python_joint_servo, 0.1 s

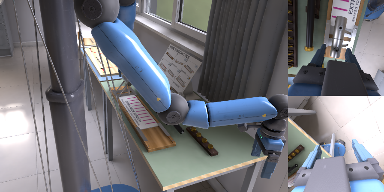R joints -2 31 71 0 -102 2, 618 -192 205, 0 0 -100, 0 -100 0, 94. L joints 100 23 72 5 -110 -162, 21 644 139, 13 -26 -96, -89 -46 0, 60. Torso joints 763. Base. Camera 255 -866 781, -6 88 -46, 100 9 4
right.servo_j([-0.043, 0.547, 1.237, 0.000, -1.784, 0.043])
right.gripper.move(0.094)
left.servo_j([1.749, 0.395, 1.248, 0.085, -1.921, -2.827])
left.gripper.move(0.060)
torso.move(0.763)
base.move(0.000, 0.000, 0.000)

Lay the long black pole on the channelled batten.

right.servo_j([-0.043, 0.548, 1.234, 0.000, -1.783, 0.043])
left.servo_j([1.727, 0.383, 1.362, 0.104, -1.977, -2.841])
base.move(0.000, 0.000, -0.001)
